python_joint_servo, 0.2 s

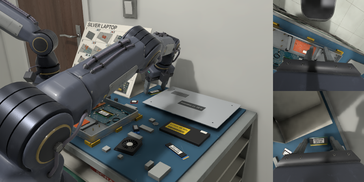R joints 8 77 13 23 -14 66 -57, 752 -206 26, 25 30 -92, 78 -62 1, 79. L joints -8 43 28 110 -47 53 -114, 388 28 62, 0 0 -100, 1 100 0, 36. Torso joints 530. Base. Camera -199 -491 431, 86 33 -39, 36 -93 -2
right.servo_j([0.145, 1.342, 0.227, 0.399, -0.248, 1.155, -0.998])
right.gripper.move(0.079)
left.servo_j([-0.131, 0.748, 0.490, 1.922, -0.823, 0.928, -1.984])
left.gripper.move(0.036)
torso.move(0.530)
base.move(0.000, 0.000, 0.000)

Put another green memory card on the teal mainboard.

right.servo_j([0.144, 1.350, 0.227, 0.387, -0.247, 1.161, -1.001])
